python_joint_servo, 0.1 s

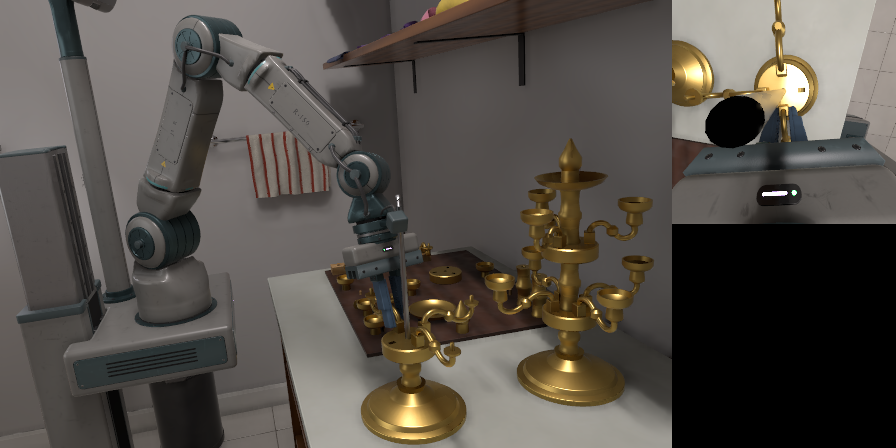R joints 38 23 -3 112 -14 33 48, 423 -353 142, 8 -26 -96, -98 -21 -2, 13. Torso joints 512. Base. Camera 209 -1083 479, 18 96 -23, 97 -21 -10
arm.servo_j([0.671, 0.397, -0.045, 1.961, -0.239, 0.568, 0.839])
arm.gripper.move(0.013)
torso.move(0.512)
base.move(0.000, 0.000, 0.000)

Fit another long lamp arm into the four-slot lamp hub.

arm.gripper.move(0.029)
